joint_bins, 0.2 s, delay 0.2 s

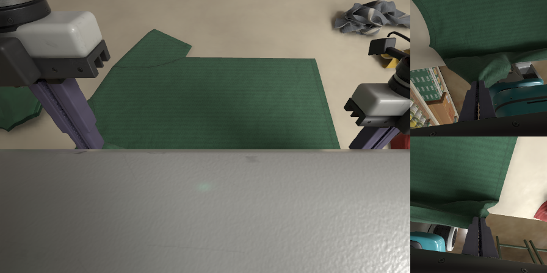R joints 88 74 -92 131 -76 98 -122, 246 -292 919, -34 0 -94, 0 -100 1, 3. L joints 107 49 -89 128 127 -97 82, 244 171 1027, -34 -1 -94, 1 -100 0, 4. Torso joints 355. Base. Head 0 66. Camera 130 0 1301, 41 0 -91, 0 -100 0

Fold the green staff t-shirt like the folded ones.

126 120 127 115 132 132 124 7 122 124 125 113 126 123 118 9 128 128 128 128 128 128
